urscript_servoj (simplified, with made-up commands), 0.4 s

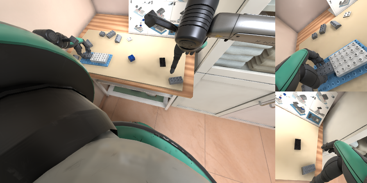R joints 102 14 -93 112 -124 93 -81, 423 83 159, 0 0 -100, 100 0 0, 96, tips 15 -12 123, 21 106 124, 4 106 125, -13 107 122, -28 104 102. L joints -30 34 56 112 54 -68 -2, 307 592 43, 2 -1 -100, -92 -40 -1, 25, tips 14 -26 124, 25 -66 126, 5 -67 125, -10 -43 56, -22 -42 51. Torso joints 236. Base. Camera 112 39 466, 32 30 -90, 56 -82 -8
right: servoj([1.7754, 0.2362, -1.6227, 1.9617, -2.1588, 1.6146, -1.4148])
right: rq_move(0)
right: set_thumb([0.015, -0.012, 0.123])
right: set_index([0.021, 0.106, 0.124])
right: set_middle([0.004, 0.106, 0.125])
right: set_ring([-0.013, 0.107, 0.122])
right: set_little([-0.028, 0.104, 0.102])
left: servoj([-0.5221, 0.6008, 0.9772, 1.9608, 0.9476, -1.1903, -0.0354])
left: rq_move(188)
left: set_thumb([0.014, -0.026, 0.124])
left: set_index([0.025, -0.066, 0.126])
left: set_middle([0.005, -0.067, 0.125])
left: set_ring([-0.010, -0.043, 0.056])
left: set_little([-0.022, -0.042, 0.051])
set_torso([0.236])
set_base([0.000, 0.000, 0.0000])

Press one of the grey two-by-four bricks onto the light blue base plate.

right: servoj([1.7752, 0.2339, -1.6230, 1.9586, -2.1587, 1.6145, -1.4156])
left: servoj([-0.5200, 0.6000, 0.9703, 1.9535, 0.9459, -1.1833, -0.0386])
left: rq_move(227)
left: set_thumb([0.020, -0.067, 0.105])
left: set_index([0.021, -0.043, 0.117])
left: set_middle([0.005, -0.048, 0.116])
left: set_ring([-0.010, -0.044, 0.056])
